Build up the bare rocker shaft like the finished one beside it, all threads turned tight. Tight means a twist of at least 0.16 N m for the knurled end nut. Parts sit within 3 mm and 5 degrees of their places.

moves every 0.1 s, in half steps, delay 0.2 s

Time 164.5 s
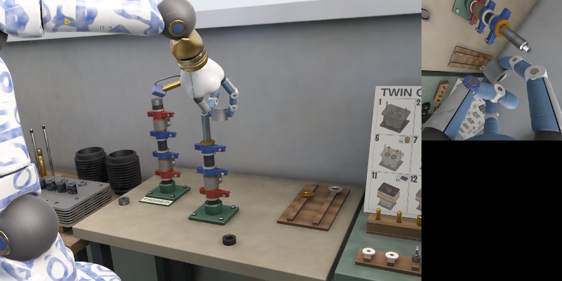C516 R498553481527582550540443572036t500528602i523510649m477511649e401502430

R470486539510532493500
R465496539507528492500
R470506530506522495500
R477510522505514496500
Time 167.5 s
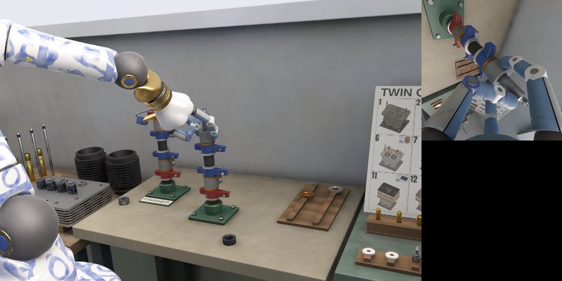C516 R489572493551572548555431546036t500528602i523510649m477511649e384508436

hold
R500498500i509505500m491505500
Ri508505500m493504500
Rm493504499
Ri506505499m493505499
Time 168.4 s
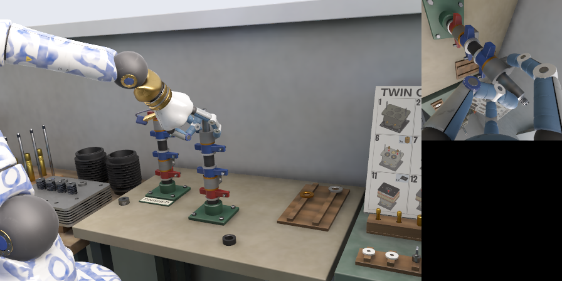C516 R489572493551572548555430546051t500528602i531517648m468517647e384508436

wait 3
R492500488501492497500
R484502476505484496500
R483508464506478495500
R489516454508472494500
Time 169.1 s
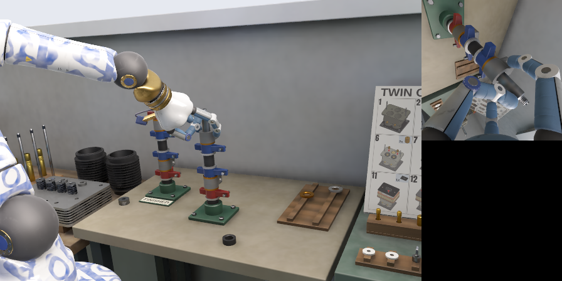C516 R488572492550571550552430548050t500528602i531517647m469518647e383507432

R505528451508470494500
R523536451506470495500
R544548457503470496500
R562554463503472496500
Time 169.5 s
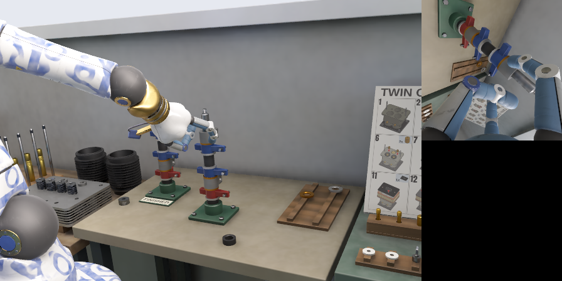C516 R487575483541565564539424552050t500528602i531517647m469518647e392503423

R578558478501474497500
R587556492499478498500
R591554505499482498500
R593550518497486499500
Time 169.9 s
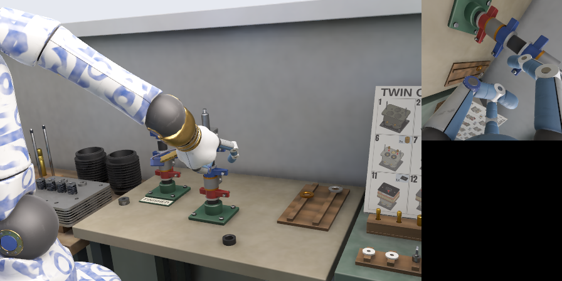C516 R501587477529564572526423558050t500528602i531517647m469518647e422501419

R592544529495488498500
R589542537495490498500e607542497
R588540544495492498500
R587536551496492500500
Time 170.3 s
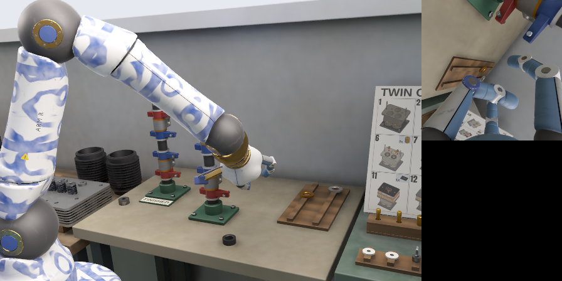C516 R520597481521565573519424562050t500528602i531517647m469518647e449508418

R583536558493492499500
R582534560493494499500
R576530557493494499500
R567526552493496499500
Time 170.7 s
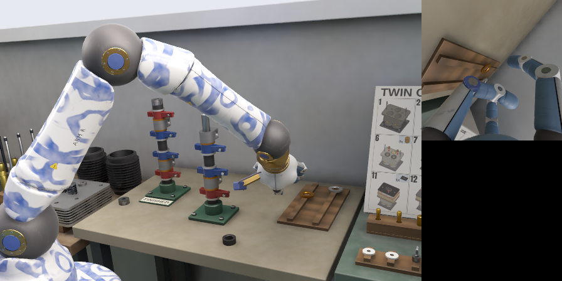C516 R538606491515569571516428567050t500528602i531517647m469518647e467521423

R552518539495498498500
R536510529
R519502516499500498500
hold
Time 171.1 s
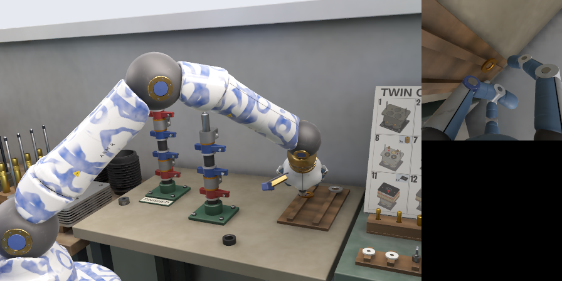C516 R551612500512572568513431571050t500528602i531517647m469518647e477531431

R501496502
hold
hold
hold
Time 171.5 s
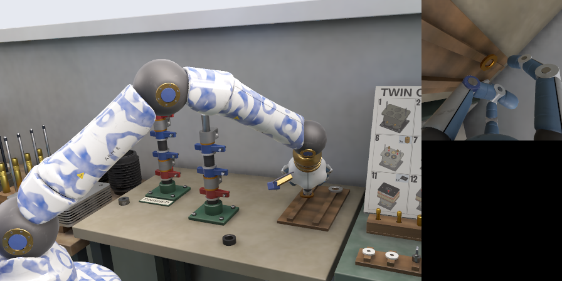C516 R552612502512572568513431571050t500528602i531517647m469518647e477532431

R500518500
R500538500
R500540500
R498526501
R498512501
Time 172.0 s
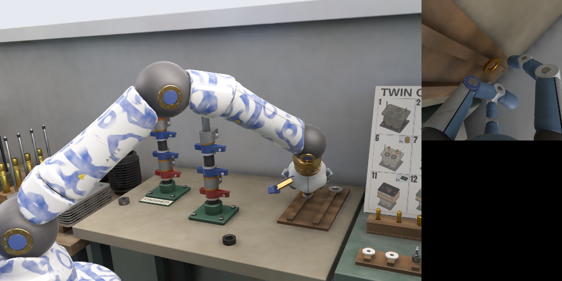C516 R552617502512572568513431571050t500528602i531517647m469518647e479534431

hold
hold
hold
Ri496498501m503498501
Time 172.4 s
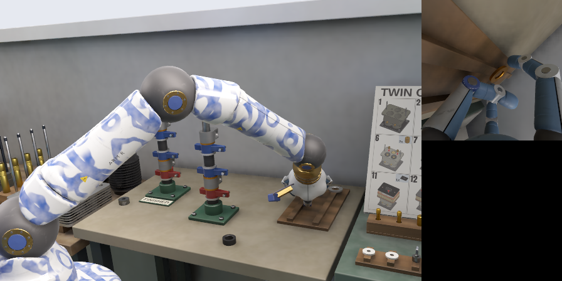C516 R552620502512572568513431571050t500528602i531517647m469518647e480535431

hold
Rm504498501
Ri495497500m505498500
Ri495497499m505497499
Ri495497499m505497499
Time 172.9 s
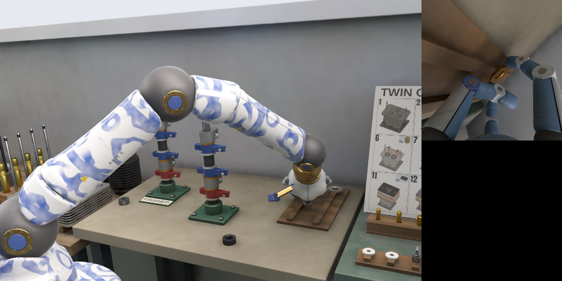C516 R552620502512572568513431571045t500528602i527516648m472516648e480535431

Ri495497499m505497499
Ri495497499
Ri494498499m505498500
Ri493499499
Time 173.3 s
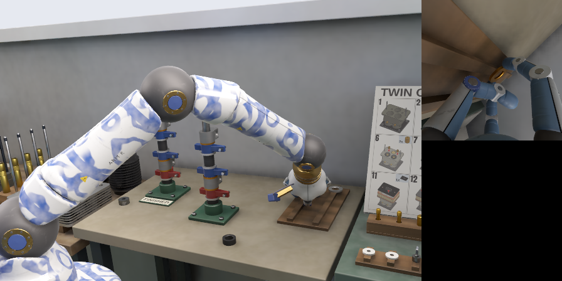C516 R552620502512572568513431571039t500528602i524513647m476513647e479535431

Ri492499498m506499499
Ri491499498m508499498
R499498498i491500497m509499497
R490478498
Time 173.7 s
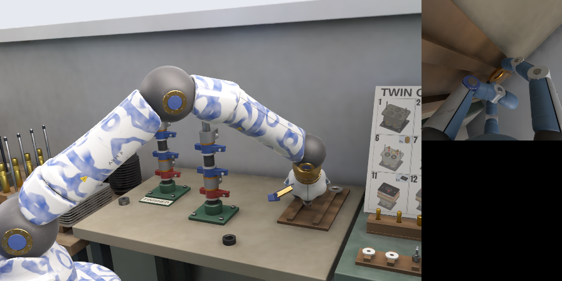C516 R552620502512572568513431571038t500528602i522512648m476513648e479535431

R479454499
R463428498502502499500
R450414497
R444408498500502500500
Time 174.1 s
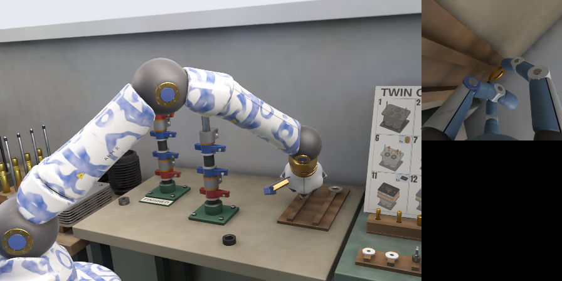C516 R548611501513572568513430571038t500528602i522512647m476513648e474528430

R438408501
R436408500501502502500
R434408501501502502500
R433408503500502500500
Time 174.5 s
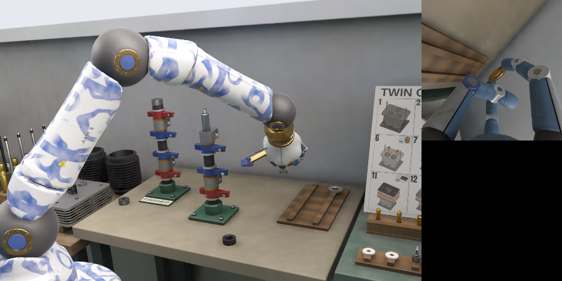C516 R535592501515572568514430570038t500528602i522512647m476513648e458514428

R433410503500502500500
R430410502501502502500
R429412501501502502500
R427414500503502501500
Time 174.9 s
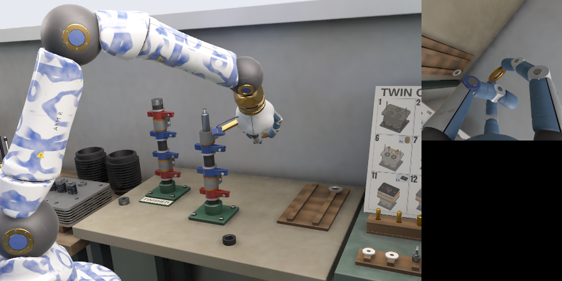C516 R521573501517571568516430569038t500528602i522512647m476513648e440505425

R428418497503502501500
R425424492503502501500
R426440485502502499500
R433462477
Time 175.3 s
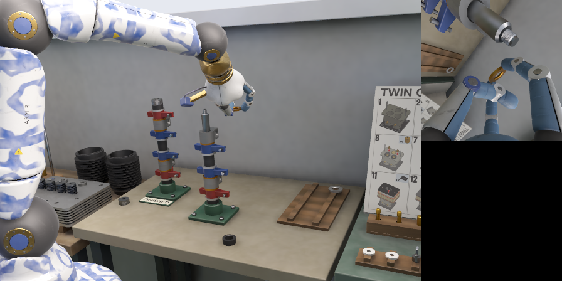C516 R505556500518570569518429568038t500528602i522512647m476513648e422501422

R443486470
R460504468499500503500
R474512473
R488510484
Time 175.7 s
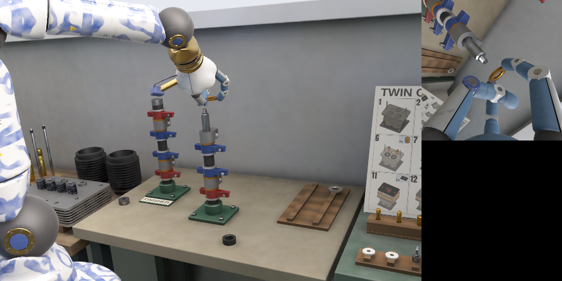C516 R493552494519570569518428567038t500528602i522512647m476513648e407500418

hold
hold
hold
hold
R500512500497500499500
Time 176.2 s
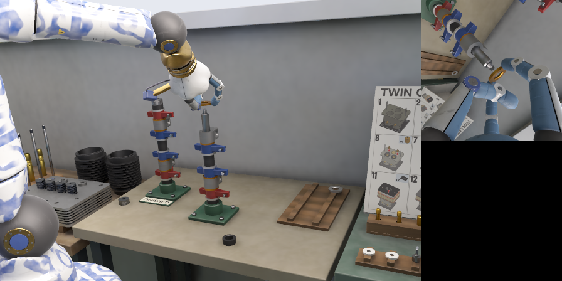C516 R491553492519570569518428567038t500528602i522512647m476513648e406501417

R499522498496500500500
R499524498
R500518500
R500514500
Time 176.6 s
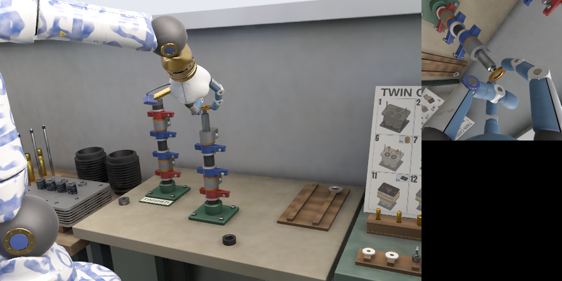C516 R491557492518571568518430569038t500528602i522512647m476513648e406501417

R500512500
hold
R500502500
hold
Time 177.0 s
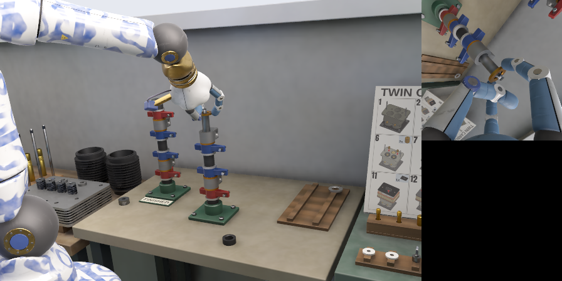C516 R491559492518571568518430569038t500528602i522512647m476513648e407500417

hold
R500504500
R500510500
R500520500
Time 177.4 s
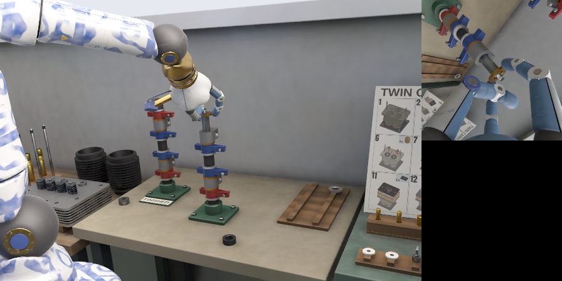C516 R491559492519571568518430569038t500528602i522512647m476513648e407500417

R499526498
R499528498
R500526500
R498524501
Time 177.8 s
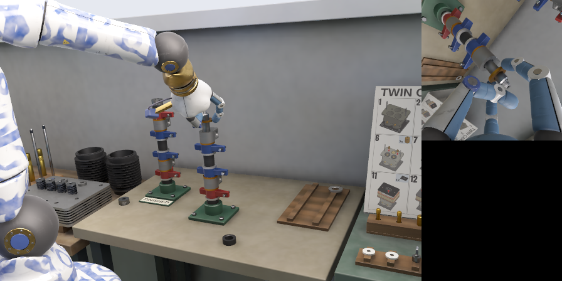C516 R491564492519571568518430569038t500528602i522513647m476513648e408500418

R500518500
R499510498
hold
R500500500
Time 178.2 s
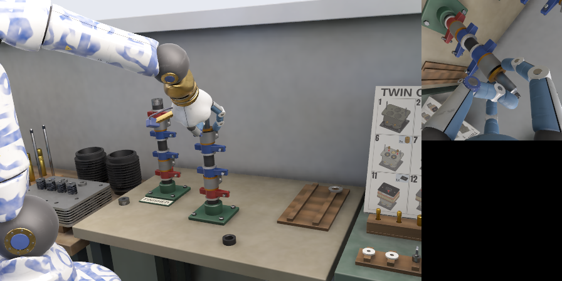C516 R491568492519571568518430569038t500528602i522513647m476513648e409500418

hold
hold
hold
Ri503502500m496502500
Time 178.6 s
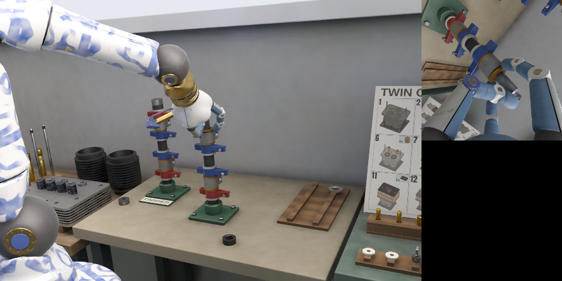C516 R491569492519571568518430569038t500528602i522513647m476513648e409500418

Ri503502499
Rm497502499
Ri503502499m496502499
Ri505503500m497502499
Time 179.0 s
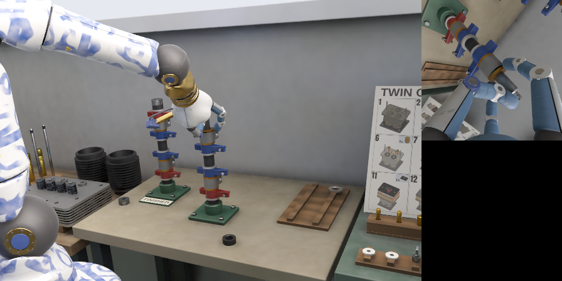C516 R491568492519571568518430569042t500528602i524514647m472515648e409500418

Rm497502500
Ri505503501
Ri503502500m499501500
Ri502501500
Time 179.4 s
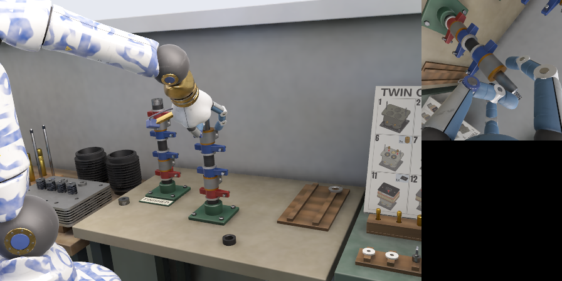C516 R491568492519571568518430569048t500528602i529517647m470517647e409500418

hold
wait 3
R500494500
R500482500e497484499
R500470500e500468500
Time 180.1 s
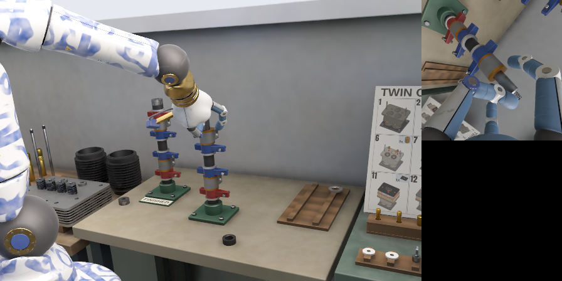C516 R491568492519571568518430569050t500528602i531518647m469517647e409500418

R500460500e500458500
R500452500e497458499
R500448500e496458497
R500452500e497458499
